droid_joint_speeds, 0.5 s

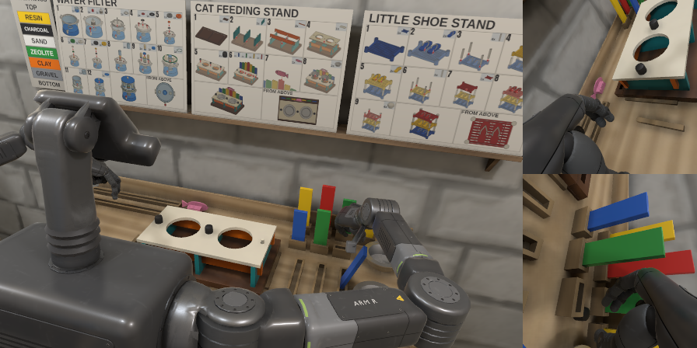R joints 84 63 -79 82 91 -40 -55, 638 -387 852, 46 -27 -85, 52 85 1, 31, tips 15 24 124, 23 69 125, 7 70 125, -10 41 66, -21 39 59. L joints 104 78 -84 110 105 -65 -15, 460 312 950, 0 0 -100, -69 72 0, 70, tips 15 -4 125, 23 -89 126, 6 -90 126, -10 -40 66, -22 -39 60. Torso joints 200. Base. Camera -284 -342 1510, 86 22 -47, 26 -96 3

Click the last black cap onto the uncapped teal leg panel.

[-0.01, -0.04, -0.10, -0.02, -0.13, 0.13, 0.12, 0.68, 0.000, 0.000, 0.000, 0.000, 0.000, 0.000, 0.000, 0.000, 0.000, 0.000, 0.000, 0.000, 0.000, 0.000, 0.000, -0.01, 0.00, -0.01, 0.00, 0.00, 0.01, 0.00, 0.27, 0.000, 0.000, 0.000, 0.000, 0.000, 0.000, 0.000, 0.000, 0.000, 0.000, 0.000, 0.000, 0.000, 0.000, 0.000, 0.003, 0.000, 0.000, 0.000]
